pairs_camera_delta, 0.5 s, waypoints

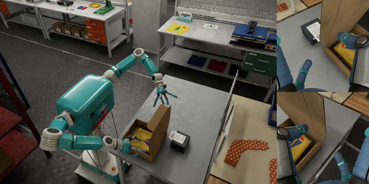R 0 341 1223, 85 23 48, -21 97 -10, 70, tips 0 -42 123, 96 0 108, 0 42 123, -92 0 112. L 206 84 1512, 27 92 -27, -51 -10 -86, 69, tips 0 42 123, 96 0 109, 0 -41 123, -96 0 108. Base. Camera 2131, -3 -75 -66

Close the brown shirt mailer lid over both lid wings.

R: position x=+60 y=-10 z=+9 rotation rx=-3.8 ry=-3.8 rz=-9.1 grip=-1 thumb thumb_x=+0 thumb_y=+0 thumb_z=+0 index index_x=+0 index_y=+0 index_z=+0 middle middle_x=+0 middle_y=+0 middle_z=+0 ring ring_x=-4 ring_y=+0 ring_z=-4 | L: position x=+21 y=+39 z=-46 rotation rx=-2.1 ry=+8.9 rz=+2.1 grip=+1 thumb thumb_x=+0 thumb_y=+0 thumb_z=+0 index index_x=+1 index_y=+0 index_z=+0 middle middle_x=+0 middle_y=+0 middle_z=+0 ring ring_x=+0 ring_y=+0 ring_z=+0 | base forward=+0 left=+0 turn_left=+0.0
